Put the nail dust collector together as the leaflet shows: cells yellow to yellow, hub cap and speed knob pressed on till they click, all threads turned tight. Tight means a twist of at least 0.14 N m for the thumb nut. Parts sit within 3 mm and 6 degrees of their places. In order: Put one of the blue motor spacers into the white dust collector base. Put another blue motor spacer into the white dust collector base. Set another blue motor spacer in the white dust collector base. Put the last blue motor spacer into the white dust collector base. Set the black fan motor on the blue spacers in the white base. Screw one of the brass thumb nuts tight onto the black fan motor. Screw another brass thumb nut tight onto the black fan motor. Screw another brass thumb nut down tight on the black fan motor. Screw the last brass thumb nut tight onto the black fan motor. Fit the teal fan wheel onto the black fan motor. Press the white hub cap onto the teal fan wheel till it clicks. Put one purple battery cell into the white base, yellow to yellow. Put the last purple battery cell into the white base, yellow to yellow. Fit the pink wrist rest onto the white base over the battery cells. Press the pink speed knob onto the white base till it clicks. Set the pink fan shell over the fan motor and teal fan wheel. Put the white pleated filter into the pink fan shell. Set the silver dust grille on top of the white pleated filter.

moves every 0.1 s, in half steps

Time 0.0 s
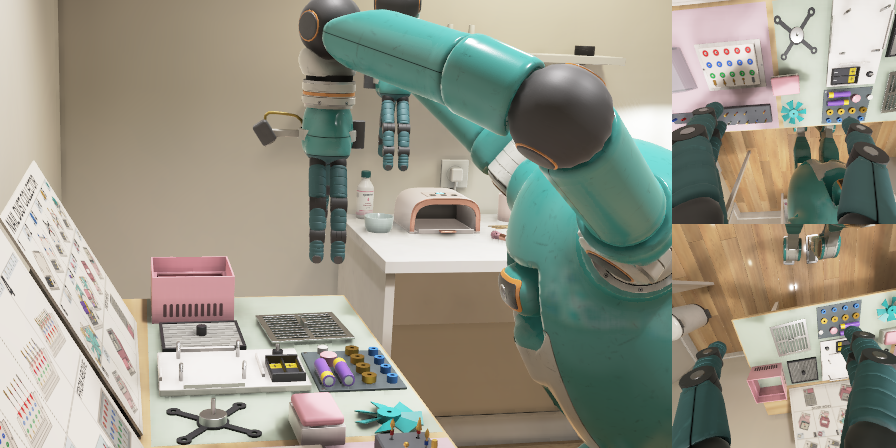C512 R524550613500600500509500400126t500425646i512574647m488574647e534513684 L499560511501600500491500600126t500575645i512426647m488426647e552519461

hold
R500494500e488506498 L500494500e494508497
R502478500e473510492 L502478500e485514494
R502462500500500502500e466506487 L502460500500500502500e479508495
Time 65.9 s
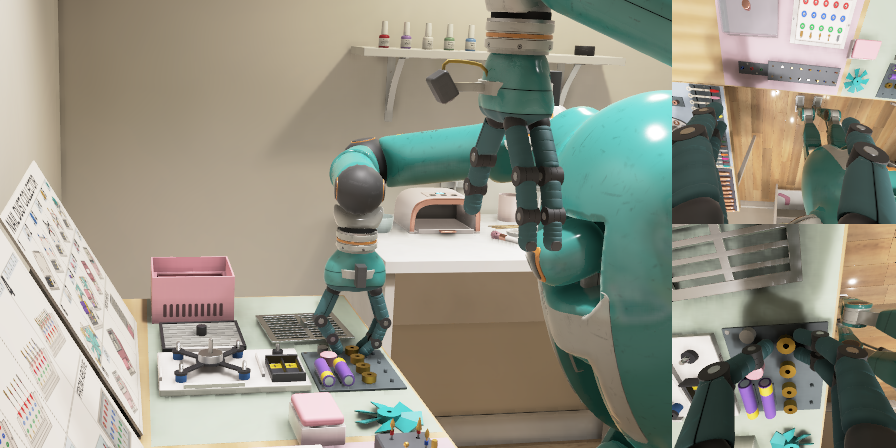C512 R511616577500600500598500519022t500480645i512518647m488518646e516559652 L541542459501600501474500597126t500575645i512426647m488426647e597513420

Ri500501500m500501501
R500504500t500505500i500495500m500496500
Rm500495500
hold
Rt500504499i500497499m500497499
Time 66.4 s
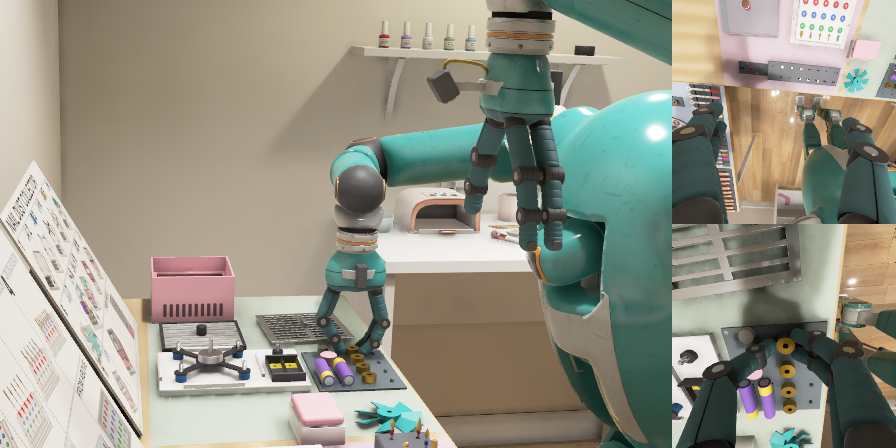C512 R512616577500600500598500519015t500483646i512515647m488515647e516559652 L541542459501600501474500597126t500575645i512426647m488426647e597513420

Rt500509496i500493497m500494497
Rt500514494i500489496m500490496
R500504502m500492497
Rt500513494i500489496m500492497
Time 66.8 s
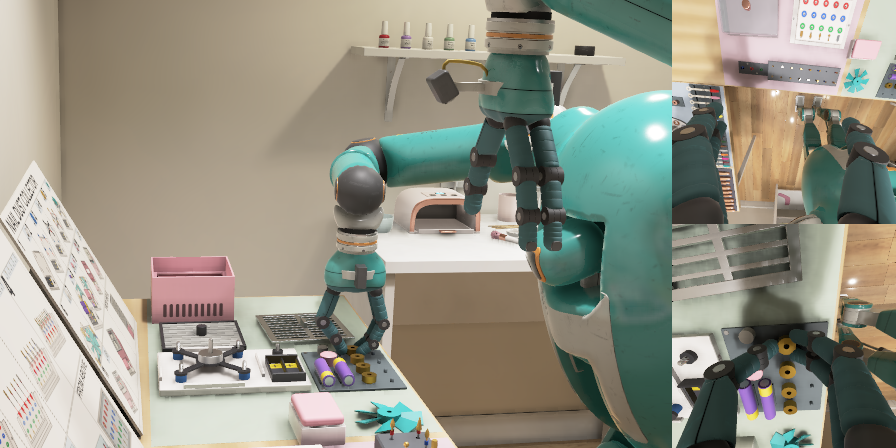C512 R512617577500600500598500519010t500486644i512514646m488513645e516560652 L541542459501600501474500597126t500575645i512426647m488426647e597513420

Ri500489496
Rt500512495
R498502500m500491497
R498496500
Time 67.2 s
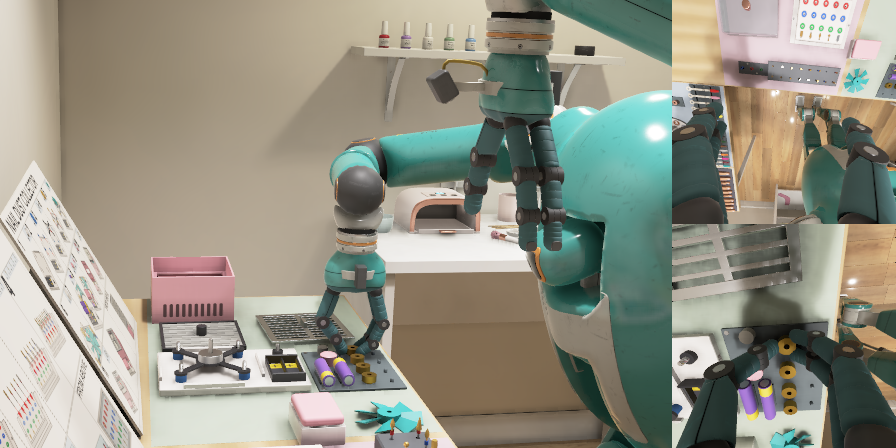C512 R511617577500600500598500519010t500486644i512514646m488513645e516560652 L541542459501600501474500597126t500575645i512426647m488426647e597513420

R494490500
R480474496500500500500
R461462489
R436458479
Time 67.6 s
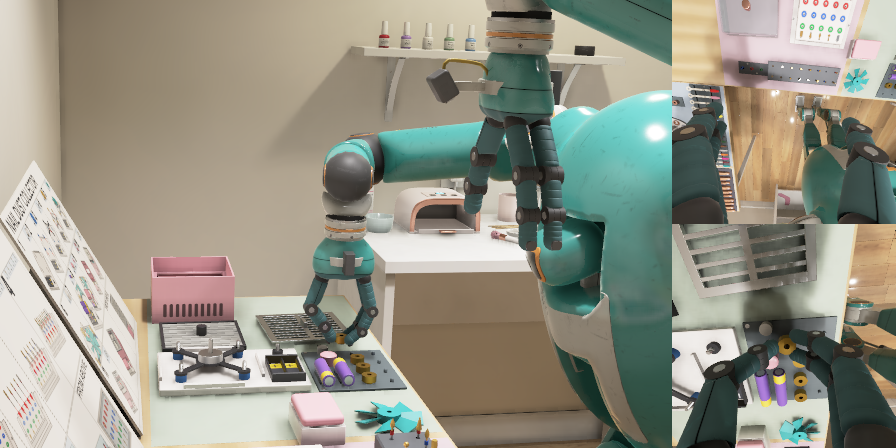C512 R505611575500600500598500519010t500487644i512514646m488513645e515557651 L541542459501600500474500597126t500575645i512426647m488426647e597513420

R412460473
R391468468
R383480467t500511495m500492497
R393494470
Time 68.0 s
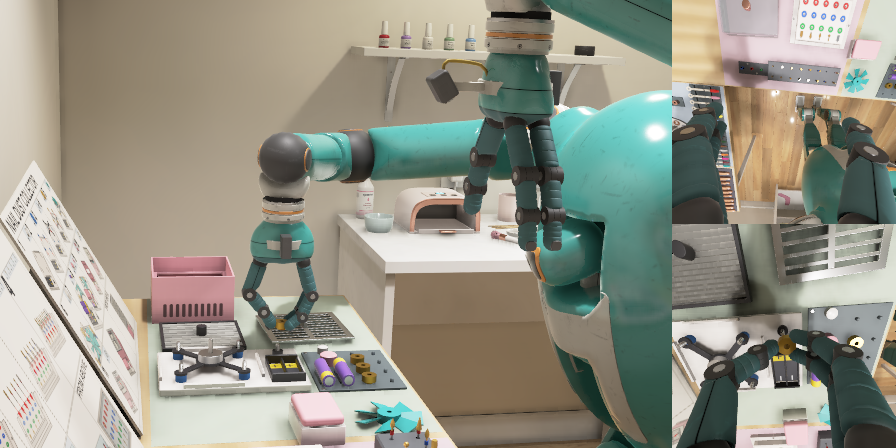C512 R482605568501600500598499519010t500486644i512514646m488513645e509554640 L541542459501600500474500597126t500575645i512426647m488426647e597513420

R410506475
R437512483
R463512491
R484508495
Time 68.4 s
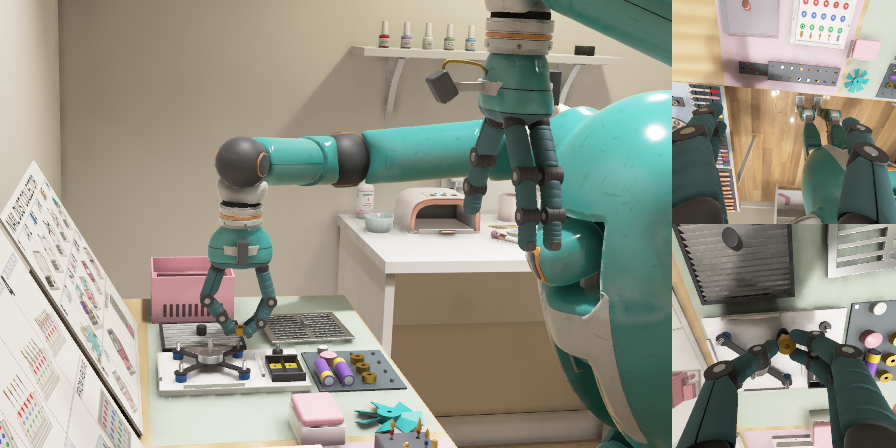C512 R471607565501600500598499519010t500486644i512514646m488513645e506555631 L541542459501600500474500597126t500575645i512426647m488426647e597513420

hold
hold
hold
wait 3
R500500502
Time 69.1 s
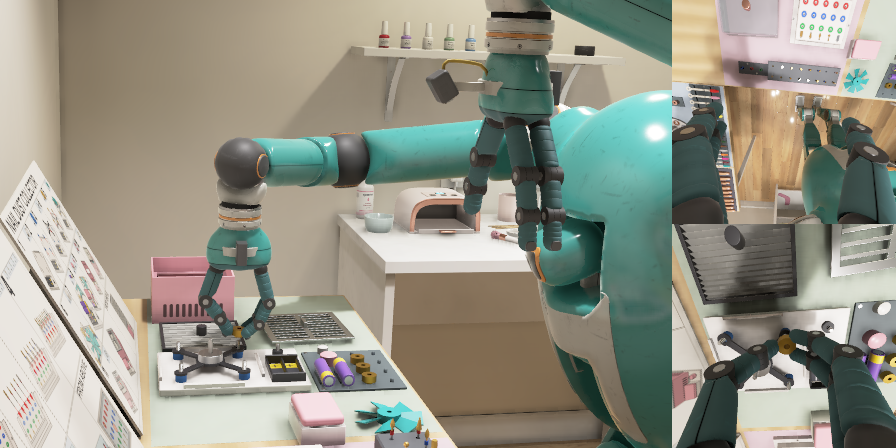C512 R470607565500600500598500519010t500486644i512514646m488513645e506555631 L541542459501600501474500597126t500575645i512426647m488426647e597513420

hold
R498502502
R498508500
R500512500
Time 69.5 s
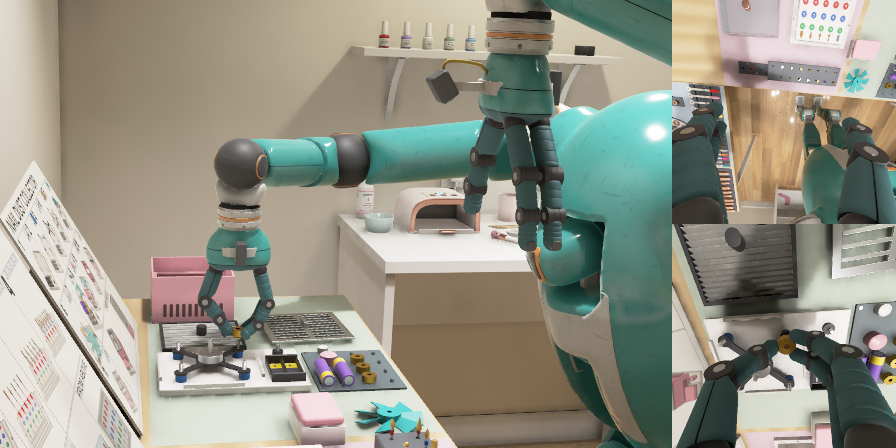C512 R470607565500600500598500519010t500486644i512514646m488513645e506555631 L541542459501600501474500597126t500575645i512426647m488426647e597513420

R502512500
R500510500
R500500500
hold
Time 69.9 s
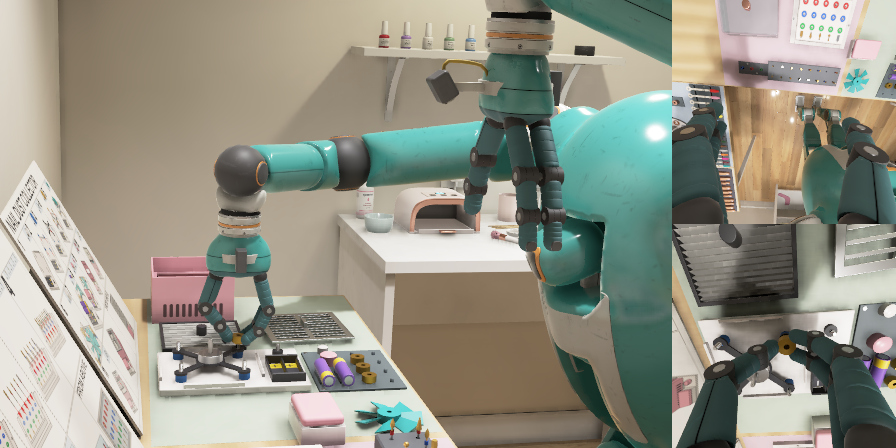C512 R470609565500600500598500520010t500487644i512513646m488513645e506556631 L541542459501600501474500597126t500575645i512426647m488426647e597513420

hold
hold
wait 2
Rt500510496
hold
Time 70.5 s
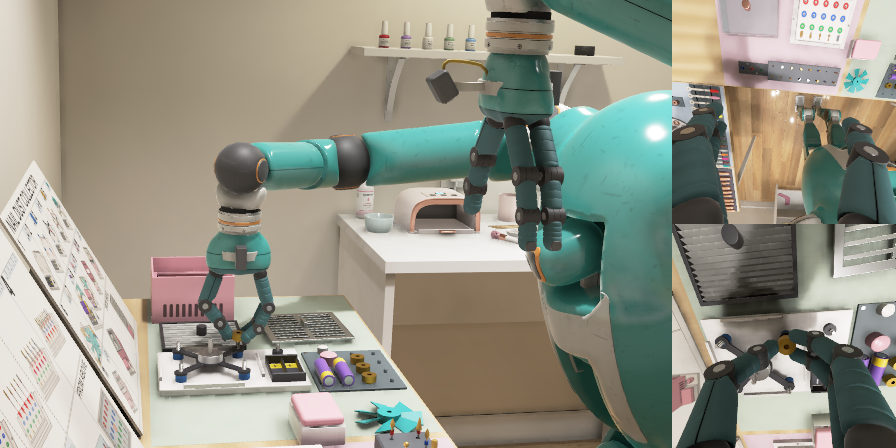C512 R470609565500600500598500519010t500487644i512513646m488513645e506556631 L541542459501600501474500597126t500575645i512426647m488426647e597513420

R500500500
R500502498
hold
R500506498
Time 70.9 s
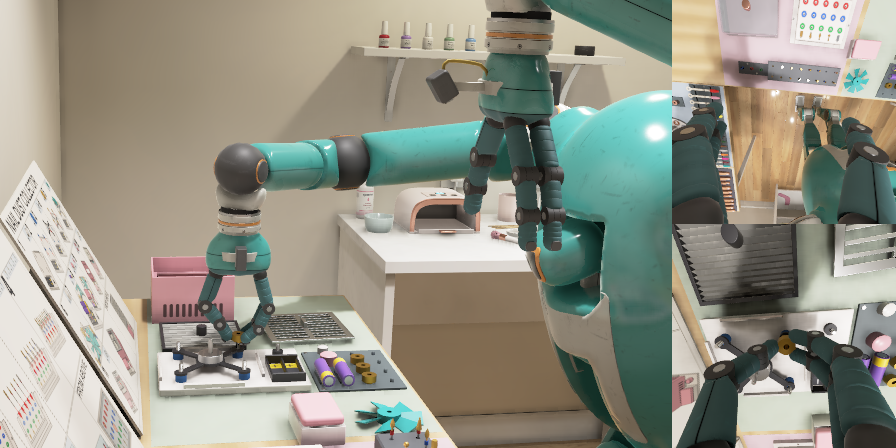C512 R470609565500600500598500519010t500486644i512513646m488513645e506556631 L541542459501600501474500597126t500575645i512426647m488426647e597513420

R500510498
R500512498
R500510500
R500510500
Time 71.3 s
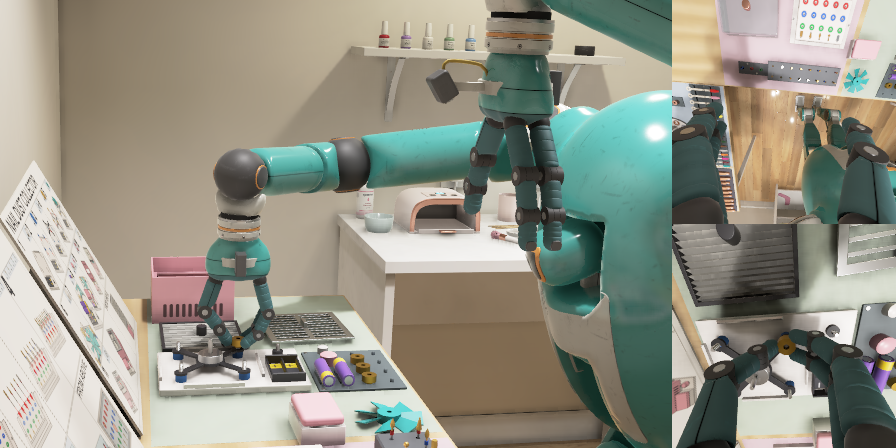C512 R470611565500600500598500519010t500486644i512513646m488513645e506557631 L541542459501600501474500597126t500575645i512426647m488426647e597513420

R500500500
Rt500510496i500491497m500493498
hold
hold
hold
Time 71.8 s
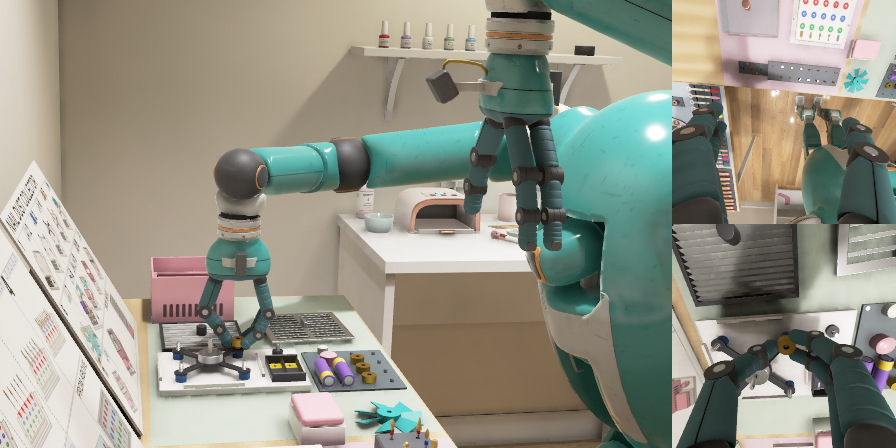C512 R470611565500600500598500519010t500486644i512513646m488513645e506557631 L541542459501600501474500597126t500575645i512426647m488426647e597513420

hold
R500500500500546500500t500511495i500490496m500492497
R500500500500592500500t500512495i500489496
R500500500500608500500m500491497
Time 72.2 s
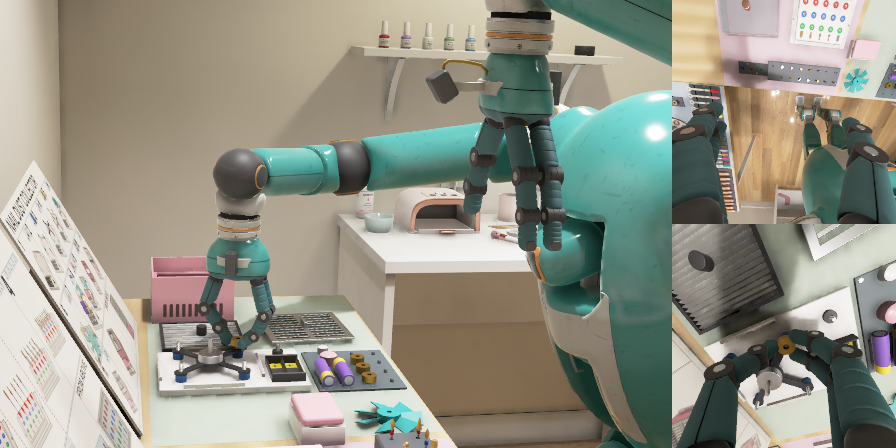C512 R470611565500600500597500477010t500486644i512513646m488512645e506558631 L541542459501600501474500597126t500575645i512426647m488426647e597513420

R502500500500610502500
R502500500498612502500
R502500500498610502500
R502500500498610500500e502508500
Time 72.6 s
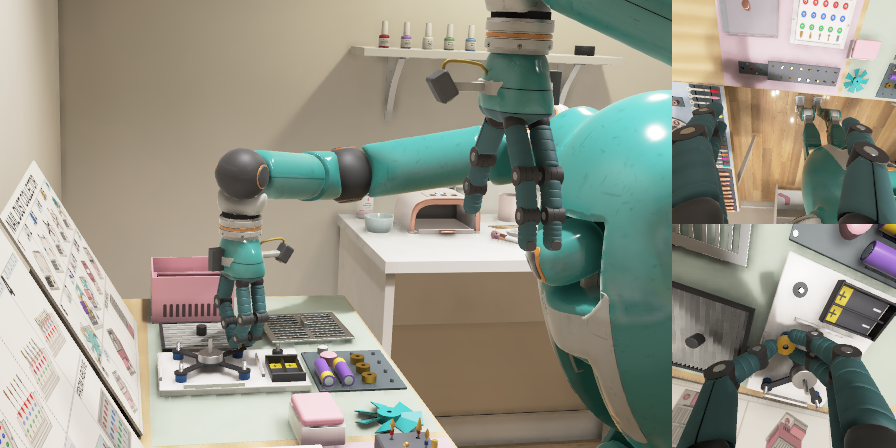C512 R470611565500600500549500413009t500486645i512512645m488512645e507561631 L541542459501600501474500597126t500575645i512426647m488426647e597513420

R502500500500612500500i500491496m500493497
R502500500500612500500
R502500500500610502500
R504500498500610502500
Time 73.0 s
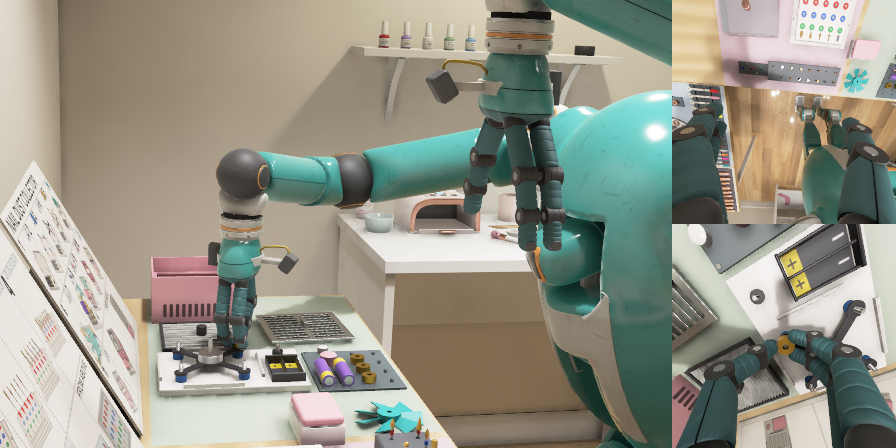C512 R471611565500600500479500402009t500486645i512512645m488512645e508564630 L541542459501600501474500597126t500575645i512426647m488426647e597513420

R502500498498610502500
R502500498498612500500e500500500
R502500498498612500500e498490502
R502500496500610500500
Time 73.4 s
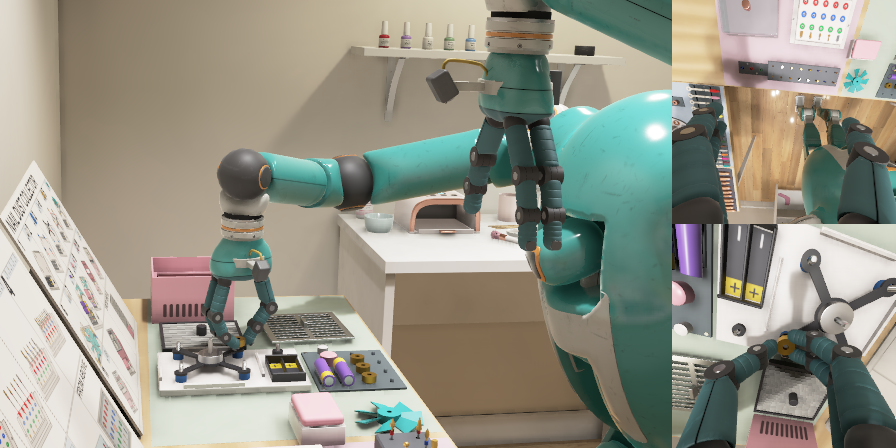C512 R471611565500600500409500458009t500486645i512512645m488512645e508564630 L541542459501600501474500597126t500575645i512426647m488426647e597513420

R502500496500610502500e500506496
R502500496500612502500e498496500
R500500496498612502500
R500500496498610500500e502506496
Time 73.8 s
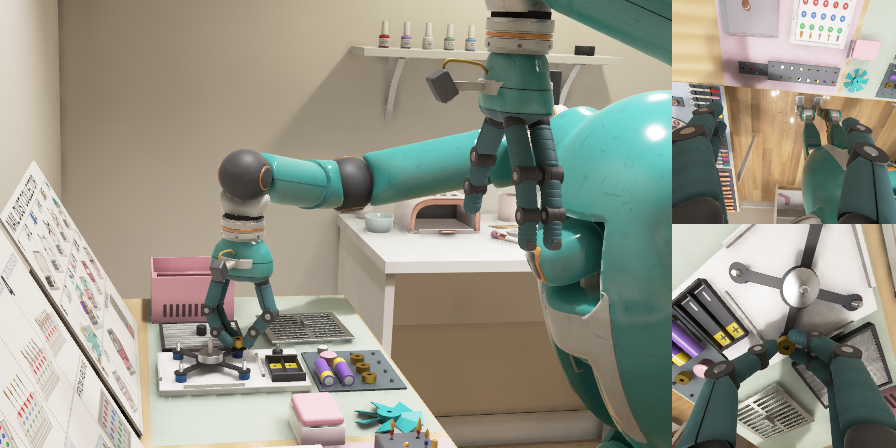C512 R471611565500600500408500538009t500486644i512512645m488513646e508565629 L541542459501600501474500597126t500575645i512426647m488426647e597513420

R500500496498610500500e498494498
R498500496500610502500
R498500496500610502500e500504496
R498500498498612502500
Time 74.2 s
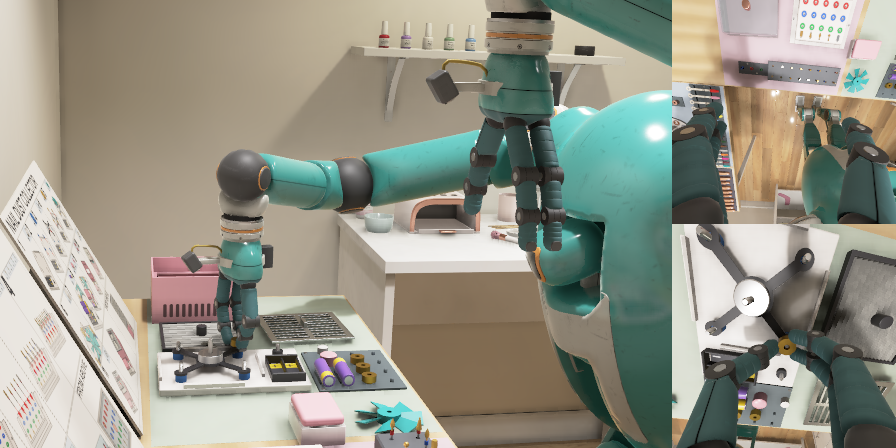C512 R471611564500600500465500594009t500487644i512513645m488513646e508565628 L541542459501600501474500597126t500575645i512426647m488426647e597513420

R498500498498604500500t500511495m500490496
R498500498500566500500
hold
hold
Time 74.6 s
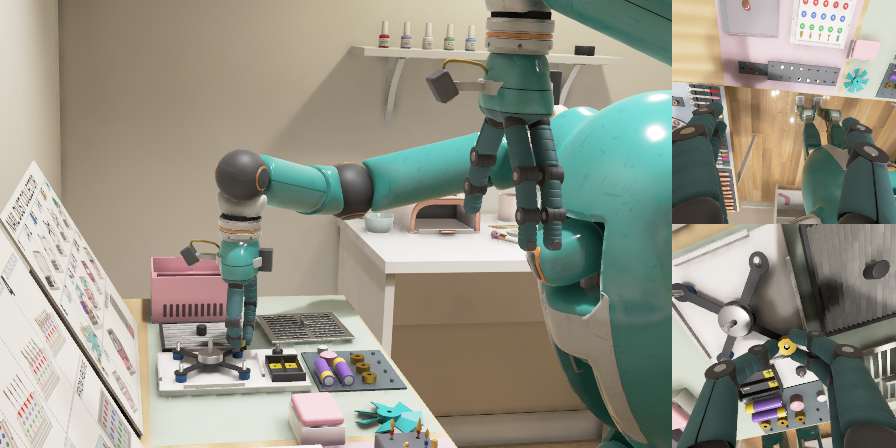C512 R471611564500600501504499600009t500487644i512513645m488513646e508567627 L541542459501600501474500597126t500575645i512426647m488426647e597513420

hold
Rt500506498i500495498m500495498
R500498498500498500500t500499500i500499500m500499500
R500498500500496500500t500498500i500501500m500501500
R500498500500486500500t500497500i500502500m500502500
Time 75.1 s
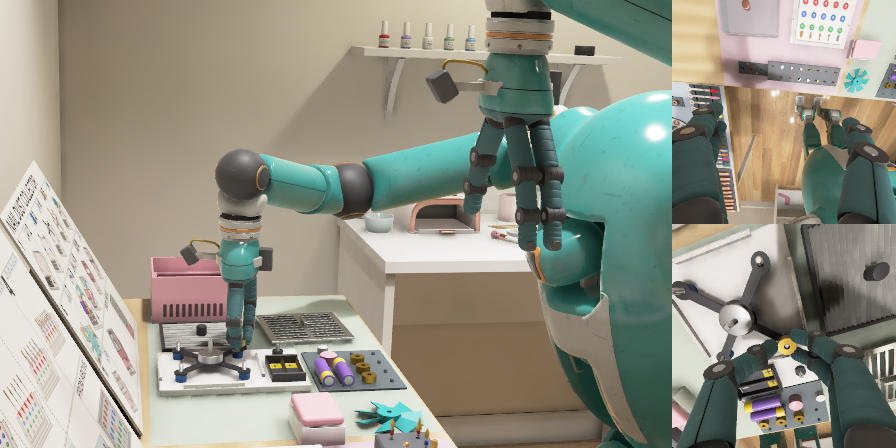C512 R471611564500600500501500600013t500485645i512515646m488515646e508567627 L541542459501600501474500597126t500575645i512426647m488426647e597513420

R502498500500450500500
R502498500500412500500
R502498502500394498500
R500500502500390498500i500499499e497478508
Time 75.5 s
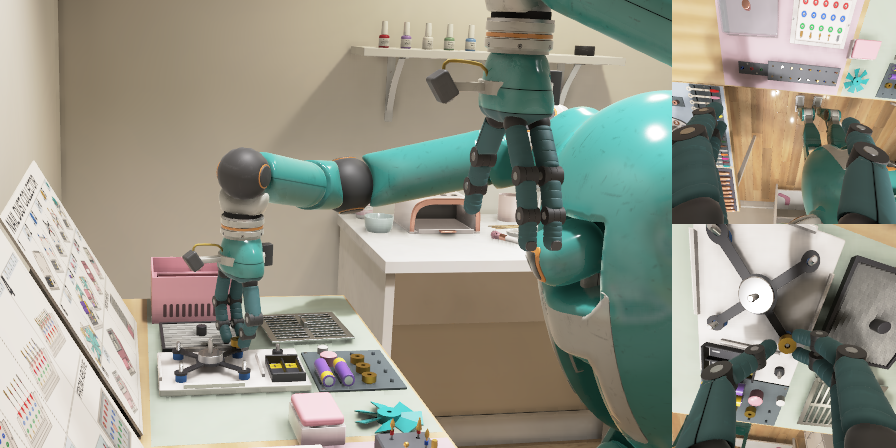C512 R471610564500600500441500581016t500483645i512517646m488516646e508565629 L541542459501600501474500597126t500575645i512426647m488426647e597513420

R500500502500390500500
R502500502500390500500
R502502502502390498500m500500499
R500500502502390498500
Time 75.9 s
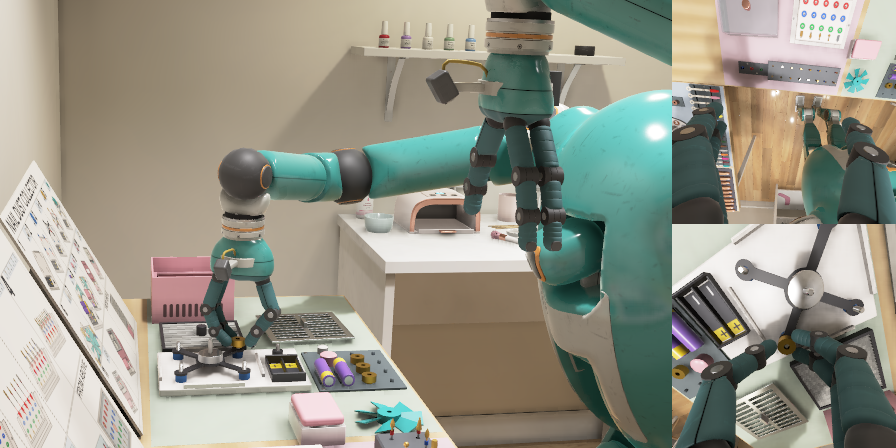C512 R471611565500600500401500512016t500483645i512516645m488516646e507562630 L541542459501600501474500597126t500575645i512426647m488426647e597513420

R498500502500390498500
R500500502500390500500
R500500502500390500500
R498498502500390498500e496482504
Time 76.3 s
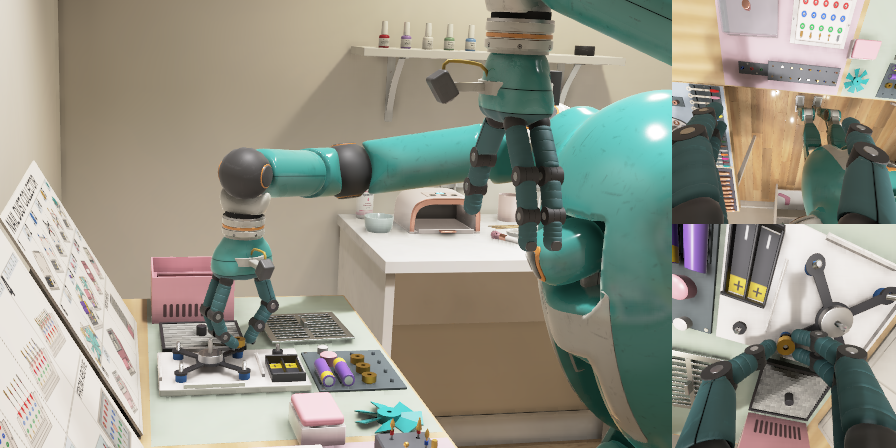C512 R471611565500600499423499436016t500483645i512516645m488517645e507559631 L541542459501600501474500597126t500575645i512426647m488426647e597513420

R498500502502390498500
R498500502502390500500
R498500500500390500500
R496500500500390498500
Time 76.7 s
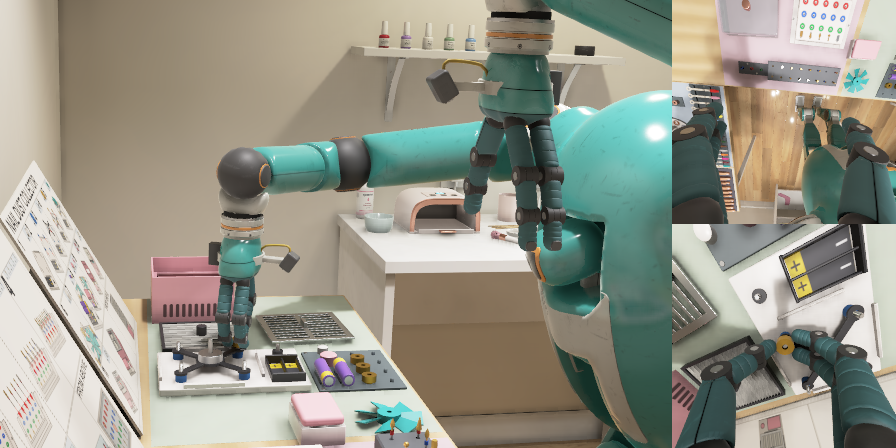C512 R471611565500600500495500400016t500483645i512516645m488517645e506557632 L541542459501600501474500597126t500575645i512426647m488426647e597513420

R496500500502390498500
R498500500500390500500t500501499
R498500498500390500500e498486500
R498500498500390500500
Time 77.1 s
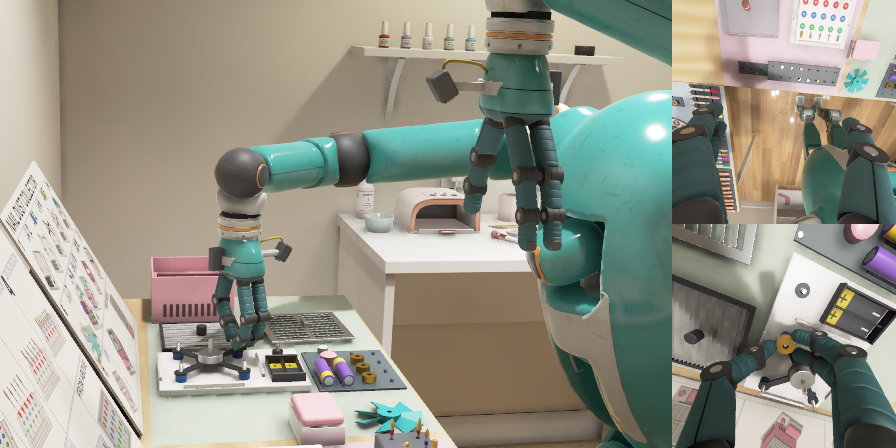C512 R470611565500600500569500428016t500484644i512516645m488517645e506555632 L541542459501600501474500597126t500575645i512426647m488426647e597513420

R498498498502390500500
R500500498502390498500
R500500496502390498500t500500501
R500500498500390498500i500499500
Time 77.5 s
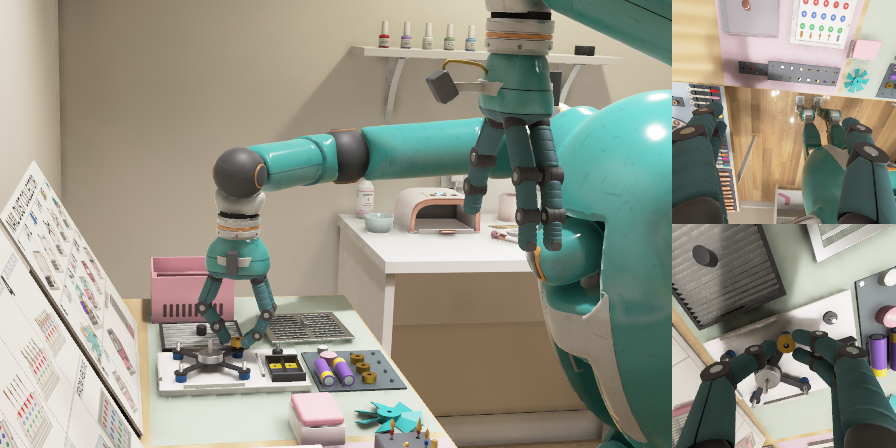C512 R470610565500600500600500491016t500484644i512517645m488517645e505553631 L541542459501600501474500597126t500575645i512426647m488426647e597513420

R500500498500390500500
R500500498500396500500m500500501
R502502498500420500500e498490500
R502504498500448500500
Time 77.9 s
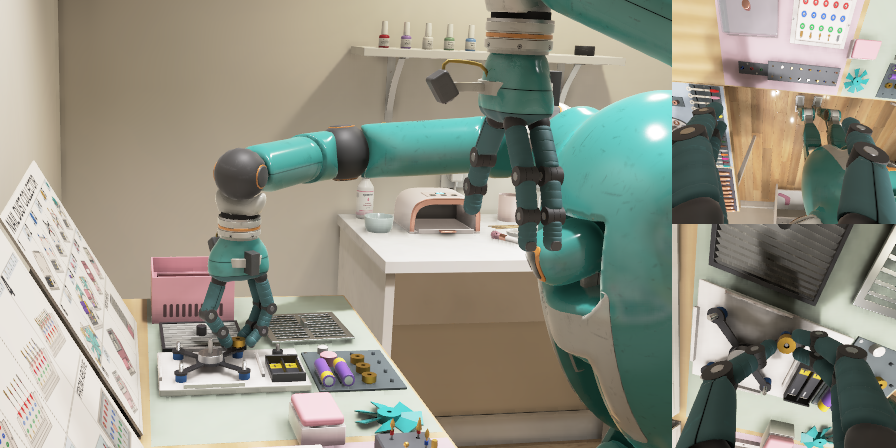C512 R470611564500600500578500563016t500483645i512516646m488517646e505552631 L541542459501600501474500597126t500575645i512426647m488426647e597513420

R500502500500470500500m500499500
R500500500500482500500
R500500500500492500500i500499500
hold
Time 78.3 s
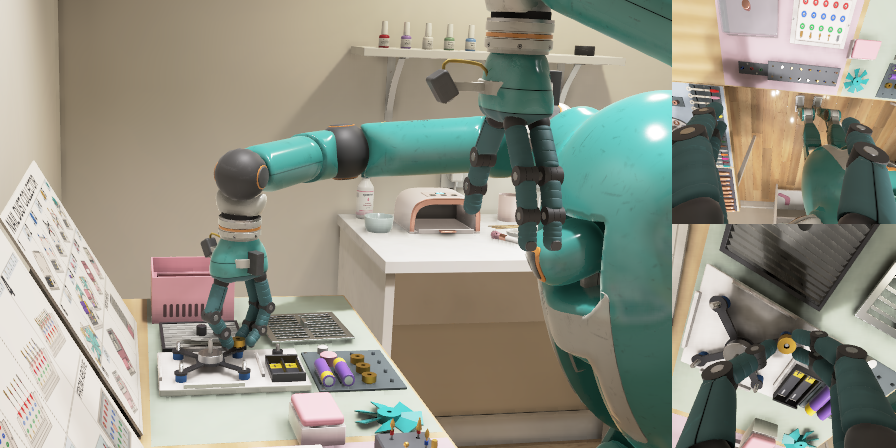C512 R470611564500600500570500572016t500483645i512516646m488516646e505552631 L541542459501600501474500597126t500575645i512426647m488426647e597513420

hold
Rt500503501i500497501m500497501
R500502500500502500500i500502501
R500502502500504500500t500499500i500501500m500501500
R500502502500512500500t500504497i500497498m500497498
R498500502500548500500t500508496i500494498m500495497
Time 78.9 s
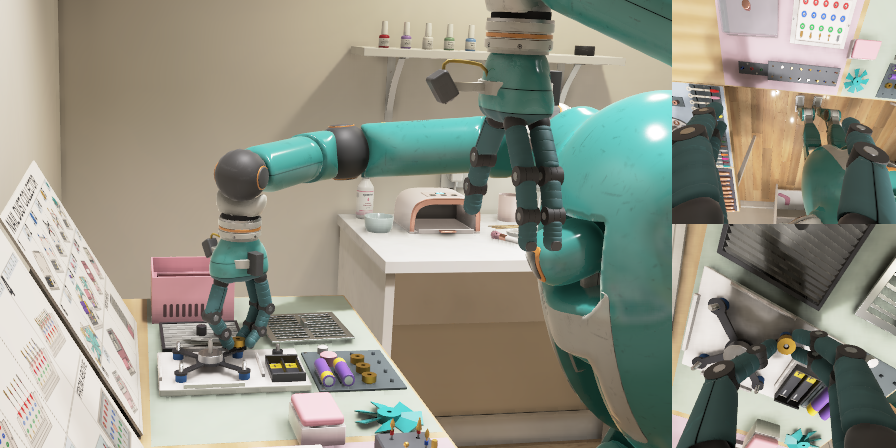C512 R470611564500600500573500569014t500485645i512516646m488515646e505552631 L541542459501600501474500597126t500575645i512426647m488426647e597513420

R498500502500586500500t500506498i500495499m500496499
R498498502500602500500t500507497i500495498m500495498
R500498502500606502500t500509496i500493498m500493498
R500500502500606502500t500511495i500492497m500491497e502504504
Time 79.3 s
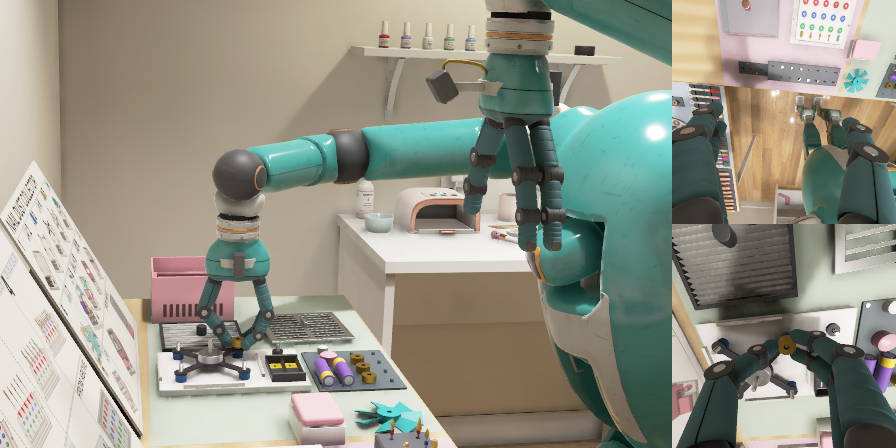C512 R470611565500600500600500506011t500486644i512514645m488514646e506554631 L541542459501600501474500597126t500575645i512426647m488426647e597513420

R502500502498606500500t500513495i500491497m500490497
R502498502498606500500t500514494i500490496m500490496
R502498502500606500500t500516493i500489496m500489496
R502498502500606502500t500515493i500490496m500490496e500502502
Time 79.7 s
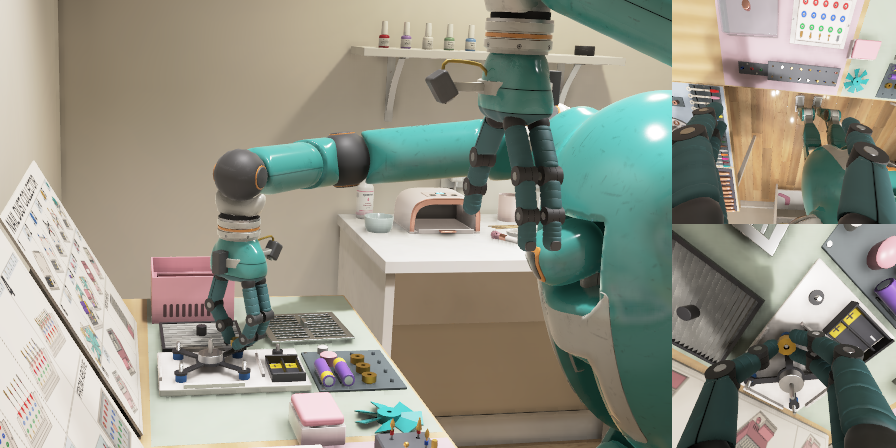C512 R470611565501600500574499433009t500487644i512513645m488513646e506555631 L541542459501600501474500597126t500575645i512426647m488426647e597513420

R502498500500606502500i500489496m500489496
R504498500498606500500
R504500500498606500500t500514494i500490497m500490496
R502498500500606502500
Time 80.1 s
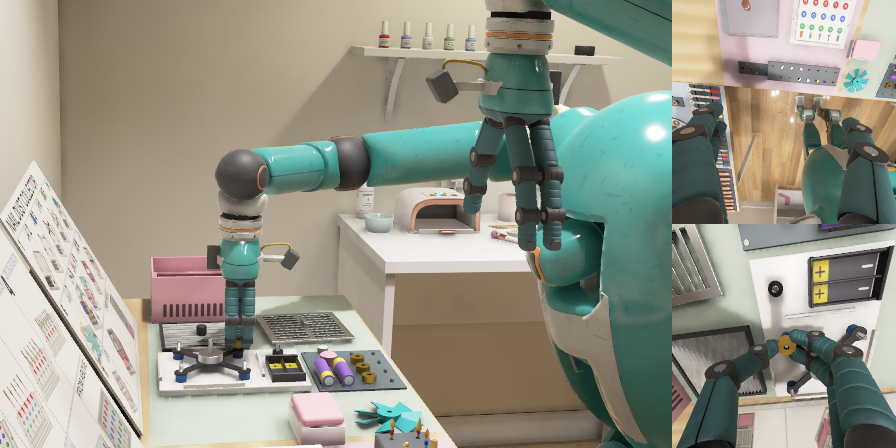C512 R471611566500600499505499400009t500487644i512513645m488513646e506557632 L541542459501600501474500597126t500575645i512426647m488426647e597513420

R502498498500606502500t500513494e500504498
R502500498500608500500i500491496m500491496
R502498498498608500500t500512495i500492497m500492497
R502498498498606502500
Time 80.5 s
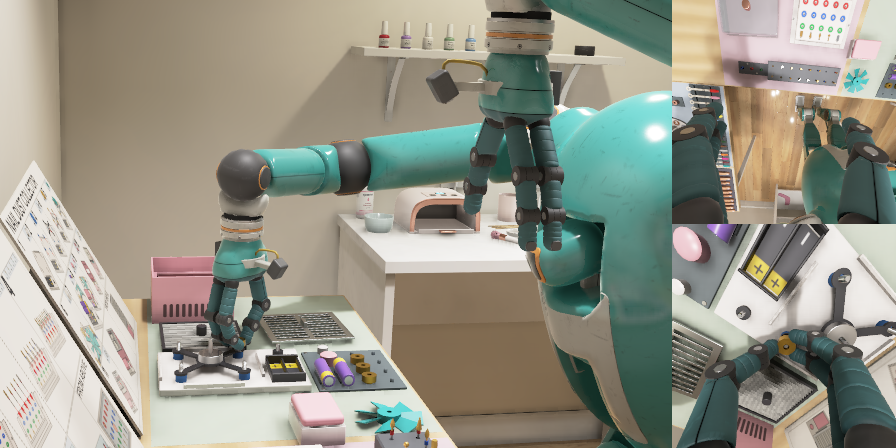C512 R471611565500600500432500427009t500487645i512513646m488513646e507559632 L541542459501600501474500597126t500575645i512426647m488426647e597514420

R502500496500606502500
R500500496500606500500e502506494
R500498496498606500500
R500500496498606502500t500511495i500493497
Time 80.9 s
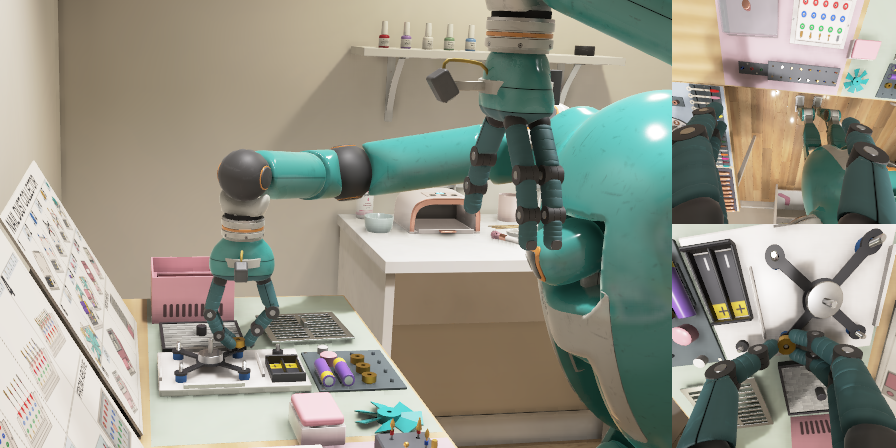C512 R471611565500600500401500486010t500486645i512513646m488513646e507561631 L541542459500600500474500597126t500575645i512426647m488426647e597513420

R500500498500606502500m500492497
R500498498500606500500
R498500498500606500500
R498498498500606502500e500508494
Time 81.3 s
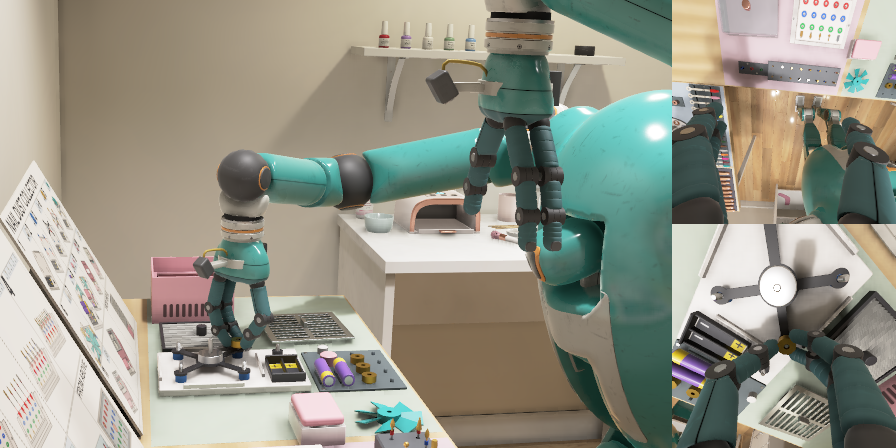C512 R471611564500600500427500568010t500487645i512514646m488513646e508564629 L541542459501600501474500597126t500575645i512426647m488426647e597513420

R498498498500606502500
R498498498500606502500
R498498500500600500500
R498498500500564500500
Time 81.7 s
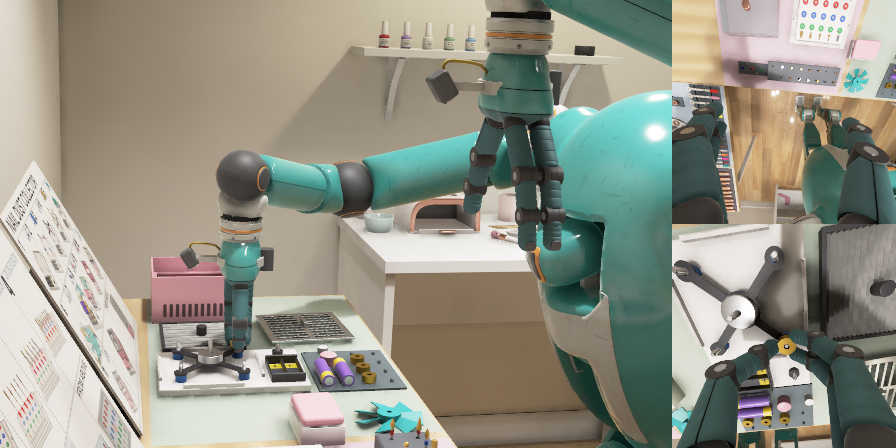C512 R471611564500600500495500600010t500487645i512514646m488513646e508567628 L541542459501600501474500597126t500575645i512426647m488426647e597513420

hold
hold
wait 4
R500496502
hold
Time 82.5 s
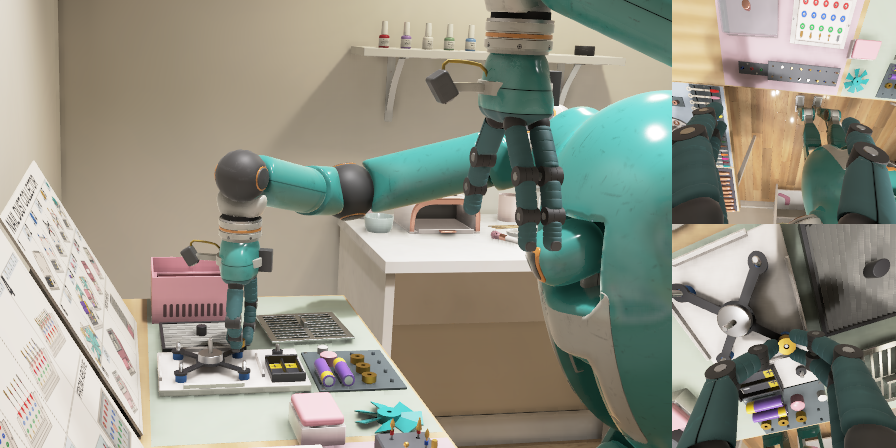C512 R471611564500600501505499600010t500487645i512514646m488513646e508568627 L541542459501600501474500597126t500575645i512426647m488426647e597513420

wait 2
Rt500506498i500496499m500496499
Rt500501500i500499500m500499500
R500494500500496500500t500498500i500501500m500501500
R500494500500486500500t500497500i500503500m500503500
R502496500500450500500t500498499
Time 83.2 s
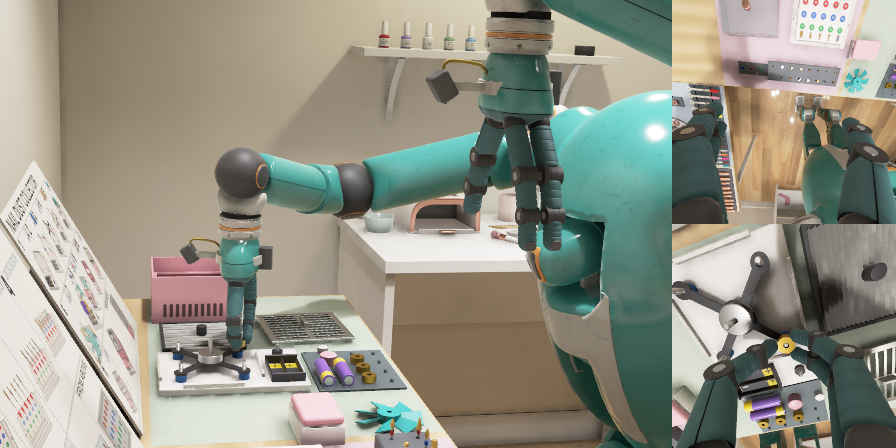C512 R471610564500600501500499600014t500484645i512515646m488515647e508567627 L541542459501600501474500597126t500575645i512426647m488426647e597513420

R502500500500412500500
R502500500500394498500i500500499e497480510
R502500502500390498500
R502500502500390500500
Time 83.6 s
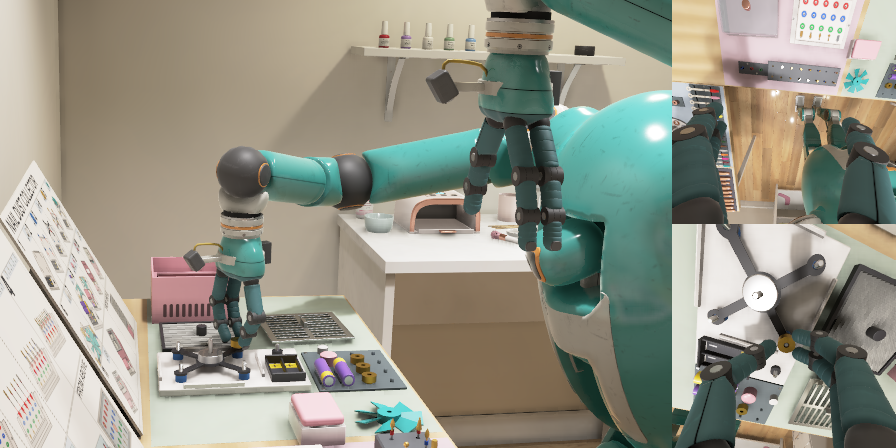C512 R471610564500600500434500575017t500483644i512517645m488517646e507563629 L541542459501600501474500597126t500575645i512426647m488426647e597513420

R502502502502390500500t500499501i500501501m500501500
R500500502502390498500
R500500502500390498500
R500500502500390498500t500499500m500501500
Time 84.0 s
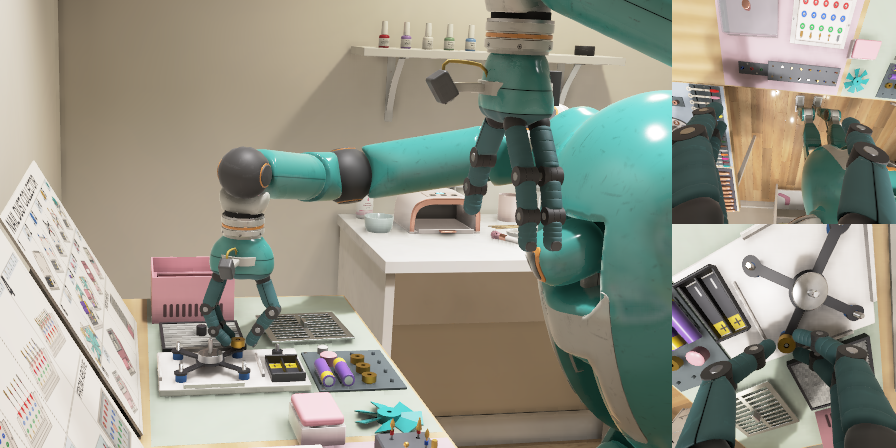C512 R471610565500600500400500503018t500482645i512518646m488517647e507561630 L541542459501600501474500597126t500575645i512426647m488426647e597513420

R498500502500390500500t500499500e496482506
R498500502500390500500i500501500
R498498502502390498500t500499500
R498498502502390498500
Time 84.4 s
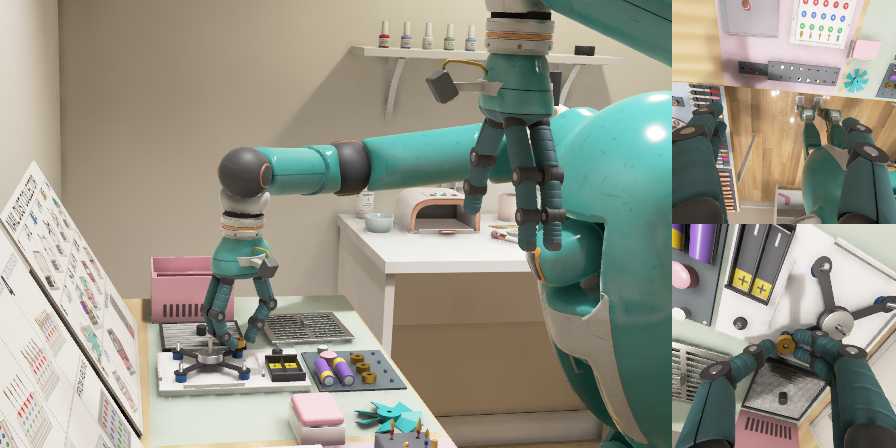C512 R471610565500600500423499437020t500481645i512518646m488518647e506558631 L541542459501600501474500597126t500575645i512426647m488426647e597514420

R498500502500390498500
R498502502500390498500
R498500500500390500500
R498498500500390500500e498484500
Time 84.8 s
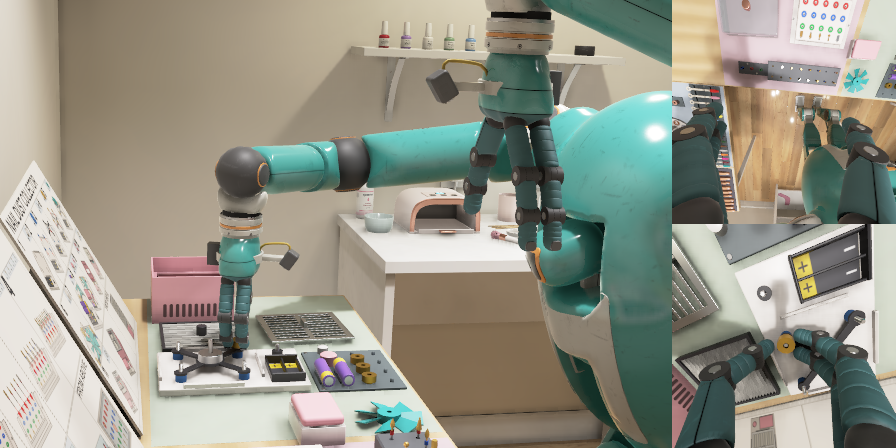C512 R471610566500600499504499400021t500481645i512519646m488518647e506557632 L541542459501600501474500597126t500575645i512426647m488426647e597514420

R498498500502390500500
R498500498502390500500
R498504498500390498500
R498500498500390498500
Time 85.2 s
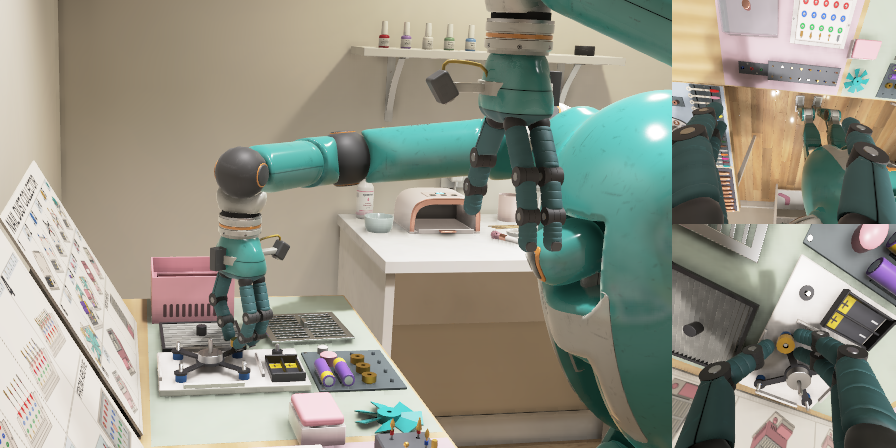C512 R470610565500600500575500434021t500481645i512519646m488518647e506554632 L541542459501600501474500597126t500575645i512426647m488426647e597513420

R500498498500390500500
R500498496500388500500
R500500498502388500500
R500502498502390500500e498488498
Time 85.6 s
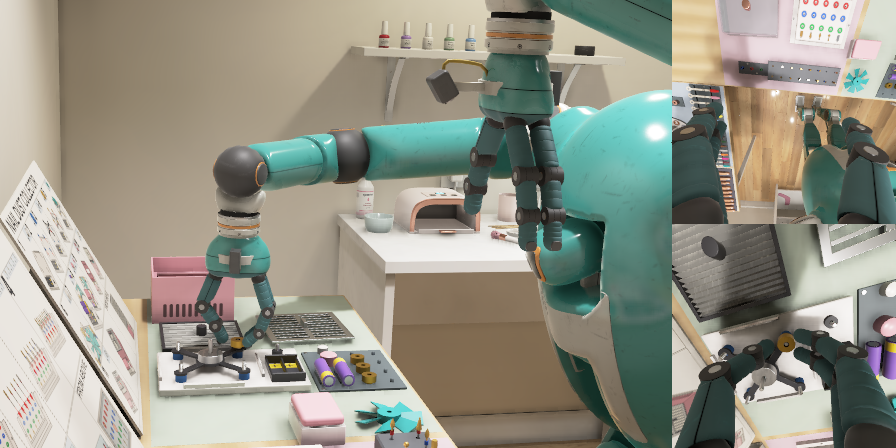C512 R470610565500600500599500511021t500481645i512519646m488518647e506553631 L541542459501600501474500597126t500575645i512426647m488426647e597513420

R502500498500396498500
R500500498500420498500
R500504500500448500500
R500504500500470500500
